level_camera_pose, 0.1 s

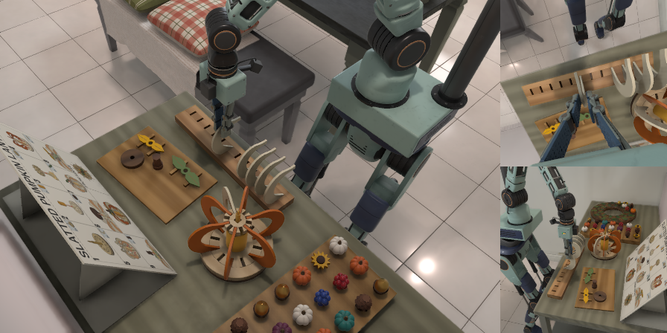R -23 811 752, 0 100 0, 66 0 -75, 16. Base. Camera 939, 4 79 61, 100 -6 0
R494703438500600500566500425016 B500500500

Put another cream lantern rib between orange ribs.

R494703438500600500566500425000
